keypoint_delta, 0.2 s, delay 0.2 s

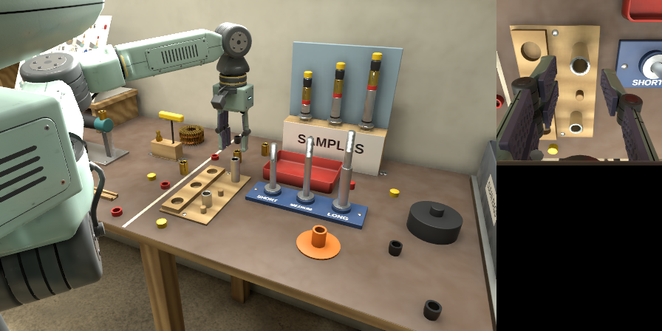R -37 359 807, 0 100 0, 90 0 -43, 42. Base. Camera 1236, 0 47 88, 100 1 0

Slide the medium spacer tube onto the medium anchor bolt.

R501538500499500499499501499 B500500500
